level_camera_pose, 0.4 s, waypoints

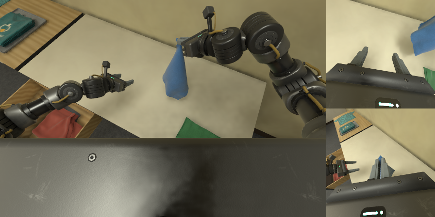R 71 389 461, -52 50 69, 80 0 60, 5. L -199 609 443, 37 64 68, 88 0 -48, 70. Base. Head 0 66. Camera 996, 0 91 41, 100 0 0
R518597365448550569580500560005 L450652361537564568588500452070 B500500500 E500500

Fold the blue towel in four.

R518597365448550570580500560007 E501500
